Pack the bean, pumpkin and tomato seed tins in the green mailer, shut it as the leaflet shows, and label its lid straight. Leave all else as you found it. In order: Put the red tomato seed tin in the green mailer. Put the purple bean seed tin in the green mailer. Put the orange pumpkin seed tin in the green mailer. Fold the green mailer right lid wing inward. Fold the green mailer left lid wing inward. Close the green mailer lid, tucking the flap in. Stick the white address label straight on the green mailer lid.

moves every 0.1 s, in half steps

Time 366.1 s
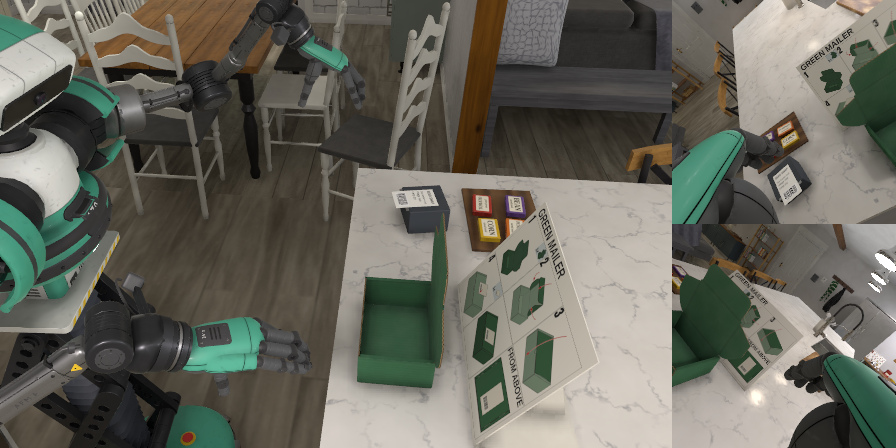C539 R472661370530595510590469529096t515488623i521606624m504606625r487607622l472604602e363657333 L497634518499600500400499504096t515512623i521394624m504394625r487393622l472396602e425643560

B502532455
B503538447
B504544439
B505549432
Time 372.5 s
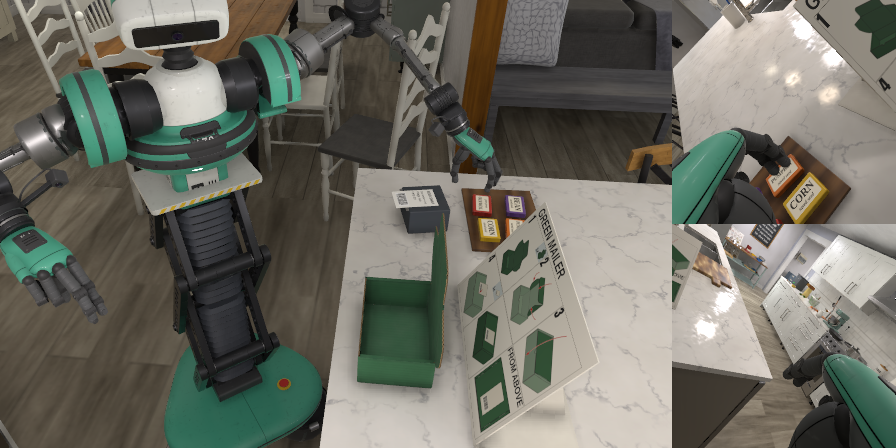C539 R400661401524595480574469441096t515488623i523606624m506606625r490540567l479539560e309657472 L584699542499600500408500538066t515494624i524413626m507413625r490460566l478461560e515618615

L554576593501476498500
L551574590501478498500
L549568585501480498500
L541556570500484500500
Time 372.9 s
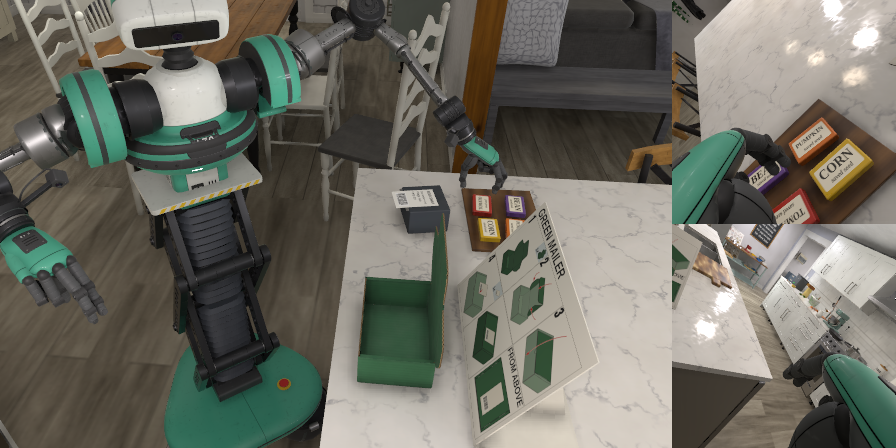C539 R400661401524595480574469441096t515488623i523606624m506606625r490540567l479539560e309657472 L595714560500600500403500523066t515494624i524413626m507413625r490460566l478461560e517620614

L530542553500488500500
L518526532501492498500
L508510513
hold
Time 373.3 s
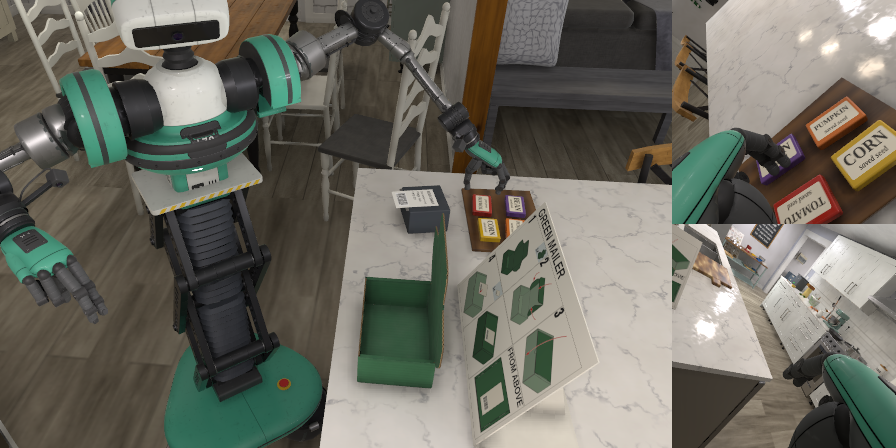C539 R400661401524595480574469441096t515488623i523606624m506606625r490540567l479539560e309657472 L599720568500600500402500517066t515494624i524413626m507413625r490460566l478461560e519623613

hold
hold
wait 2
L501498498
hold
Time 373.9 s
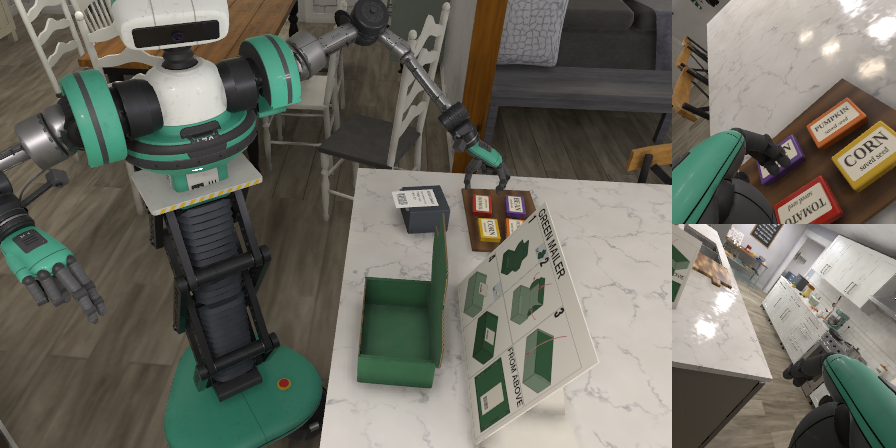C539 R400661401524595480574469441096t515488623i523606624m506606625r490540567l479539560e309657472 L600720568500600500402501517066t515494624i524413626m507413625r490460566l478461560e519623613

hold
L501504503
L507522511
L513540517
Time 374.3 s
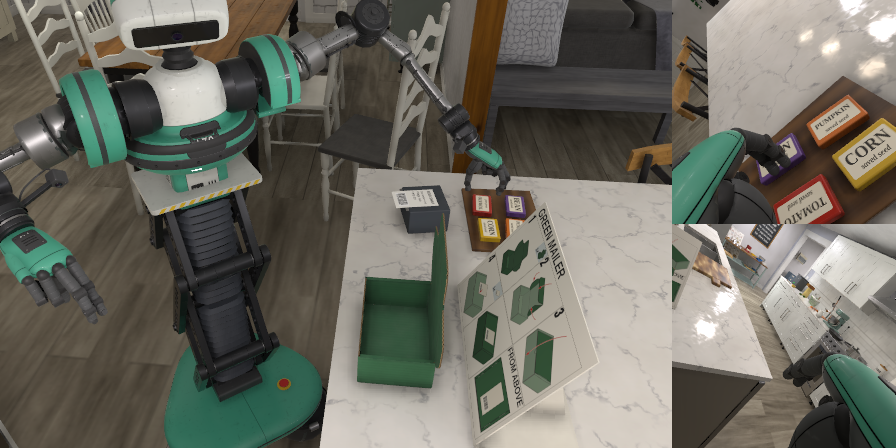C539 R400661401524595480574469441096t515488623i523606624m506606625r490540567l479539560e309657472 L600723569500600500402500517066t515494624i524413626m507413625r490460566l478461560e519624613

L514548520
L512548515
L507542509
L502536505
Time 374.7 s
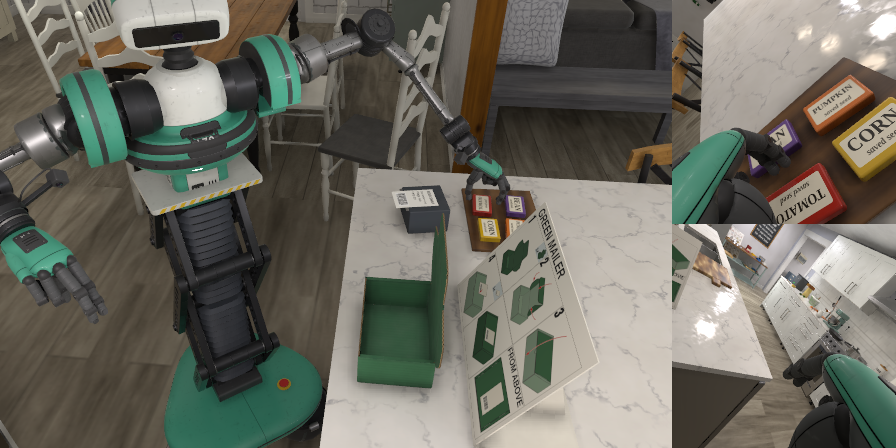C539 R400661401524595480574469441096t515488623i523606624m506606625r490540567l479539560e309657472 L603732572500600500402500517066t515494624i524413626m507413625r490460566l478461560e522629610

L501532503
L500532500
L500520500
hold
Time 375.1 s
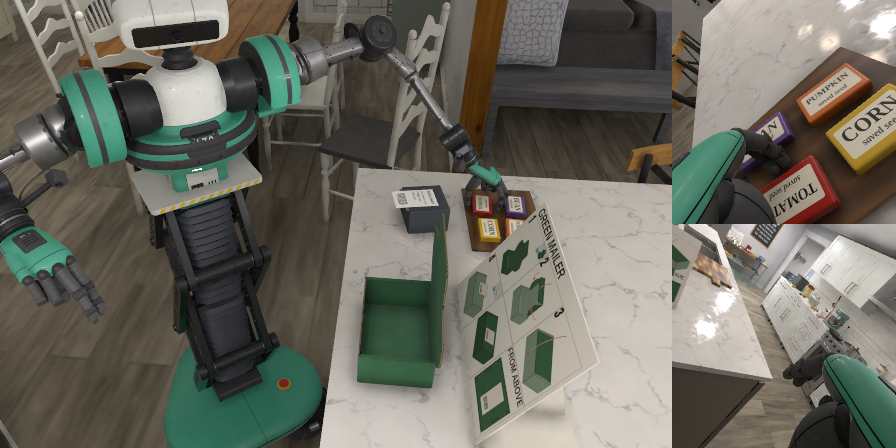C539 R400661401524595480574469441096t515488623i523606624m506606625r490540567l479539560e309657472 L603737572501600500402501517067t515494624i524413626m507413625r490460566l478461560e524633609

hold
Lt500497500i500502500m500503500
Lt500495500i500504500m500505500
Li500504500
Lt500495500i500504500m500505500
